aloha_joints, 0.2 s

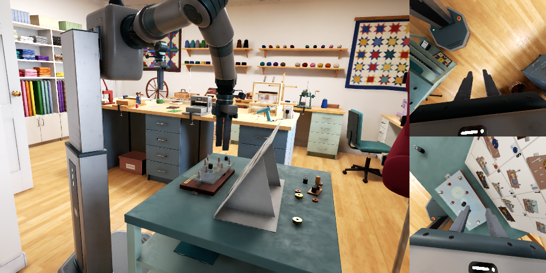R joints 61 102 -102 132 -116 57 53, 253 -523 169, 0 0 -100, -27 -96 0, 48. L joints 117 55 -124 134 -87 72 -118, 439 279 340, 0 0 -100, 21 98 0, 31. Torso joints 926. Base. Camera -433 -1224 442, 63 74 -24, 77 -64 4
[2.034, 0.968, -2.163, 2.339, -1.522, 1.252, -2.065, 0.24, 1.070, 1.785, -1.786, 2.312, -2.017, 0.994, 0.926, 0.38, 0.926, 0.000, 0.000, 0.000]

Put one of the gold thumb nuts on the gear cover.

[2.034, 0.967, -2.163, 2.338, -1.522, 1.252, -2.066, 0.24, 1.088, 1.893, -1.669, 2.242, -1.818, 1.044, 0.580, 0.38, 0.926, 0.000, 0.000, 0.000]
